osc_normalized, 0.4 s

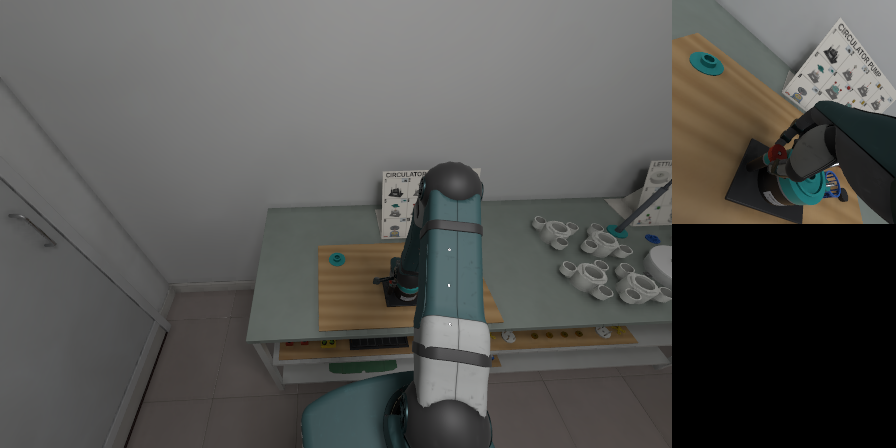R 515 -141 868, 0 0 -100, 95 -32 0, 10, tips 12 28 125, 19 62 126, 6 45 76. Camera 19 158 1739, 67 -12 -73, -18 -98 0

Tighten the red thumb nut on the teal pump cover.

[0.000, 0.000, 0.000, 0.000, 0.000, 0.000, 0.71, -0.024, -0.143, 0.038, -0.029, 0.140, 0.037, 0.000, 0.000, 0.000]
